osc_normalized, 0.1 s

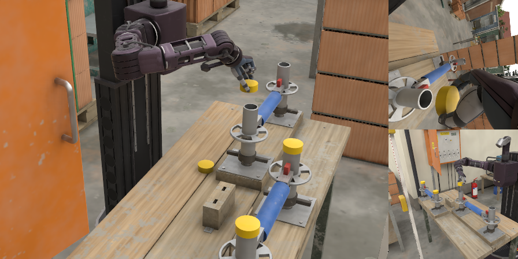R 469 -71 1054, 46 21 -86, -43 90 0, 50, tips 12 9 105, 20 72 106, 5 71 105, -9 35 47, -18 35 42. Base. Camera 1259 -1416 1744, -52 70 -48, 80 60 1

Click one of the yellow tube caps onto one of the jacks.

[0.006, 0.008, -0.083, -0.004, 0.008, 0.014, 0.12, 0.000, 0.000, 0.000, 0.000, 0.000, 0.000, 0.000, 0.000, 0.000, 0.000, 0.000, 0.000, 0.000, 0.000, 0.000, 0.000, 0.000, 0.000]
